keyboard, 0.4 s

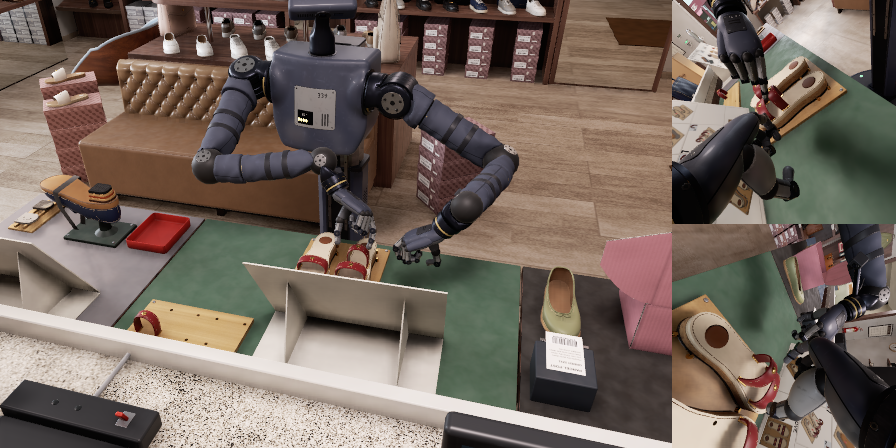R 35 858 1227, -14 87 -47, 97 1 -25, 45, tips 13 5 124, 14 86 125, 7 44 65, -10 43 58, -22 41 52. L 191 889 1169, 0 100 0, 96 0 -27, 27, tips 17 -18 106, 16 -77 107, 6 -43 74, -10 -40 66, -21 -39 59. Camera 988, -1 55 84, 100 1 0

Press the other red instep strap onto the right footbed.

R> a79 r7 s31 k1 z2 thumb 1 2 0 middle 0 0 5 ring 0 -2 4 little 1 -1 2
